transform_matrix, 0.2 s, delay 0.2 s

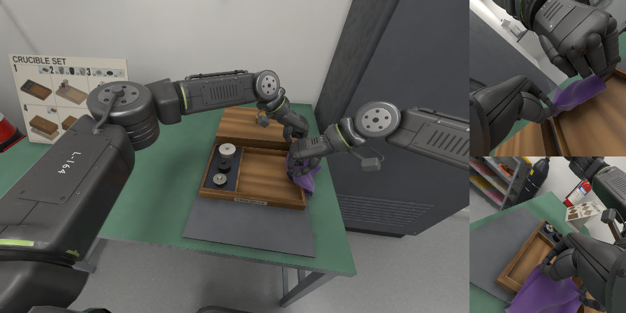R 456 -97 102, 0 8 -100, 3 100 8, 0, tips 13 33 103, 14 45 104, 6 38 52, -9 36 47, -18 35 43. L 563 -97 103, 1 -9 -100, -4 100 -9, 0, tips 13 -36 103, 13 -48 104, 6 -38 52, -8 -36 47, -18 -35 43. Base. Camera 134 11 475, 69 11 -72, 15 -99 0
right matrix: -1.000 0.026 -0.003 0.456 0.026 0.996 0.081 -0.097 0.005 0.081 -0.997 0.102; gripper: 0.000; thumb: 0.013 0.033 0.103; index: 0.014 0.045 0.104; middle: 0.006 0.038 0.052; ring: -0.009 0.036 0.047; little: -0.018 0.035 0.043
left matrix: -0.999 -0.043 0.007 0.563 -0.043 0.995 -0.086 -0.097 -0.004 -0.086 -0.996 0.103; gripper: 0.000; thumb: 0.013 -0.036 0.103; index: 0.013 -0.048 0.104; middle: 0.006 -0.038 0.052; ring: -0.008 -0.036 0.047; little: -0.018 -0.035 0.043
base: 0.000 0.000 0.000

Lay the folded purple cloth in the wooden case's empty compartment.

right matrix: -1.000 0.028 0.001 0.455 0.028 0.999 0.021 -0.029 0.000 0.021 -1.000 0.067; thumb: 0.014 0.042 0.100; index: 0.015 0.037 0.100; little: -0.017 0.034 0.043
left matrix: -0.999 -0.044 -0.002 0.562 -0.044 0.999 -0.020 -0.028 0.003 -0.020 -1.000 0.068; thumb: 0.014 -0.043 0.100; index: 0.015 -0.040 0.101; middle: 0.005 -0.037 0.053; ring: -0.009 -0.036 0.047
